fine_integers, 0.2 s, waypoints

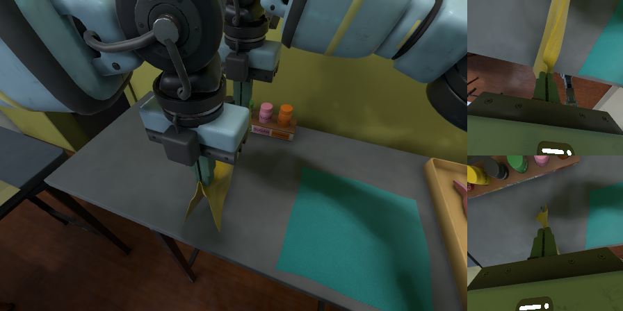R 570 -38 164, 0 0 -100, -40 -92 0, 2. L 406 31 160, -1 1 -100, -40 -92 -1, 2. Base. Head -3 49. Camera 220 -4 416, 66 -3 -75, -5 -100 0
56992,-3834,16426,-30745,6448,53,188,40600,3091,16017,-30646,6324,222,221,0,0,0,-491,8511

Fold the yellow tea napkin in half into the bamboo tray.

57381,-4054,15677,-30758,6379,52,0,40990,2872,15367,-30646,6322,223,508,1,3,0,-489,8511
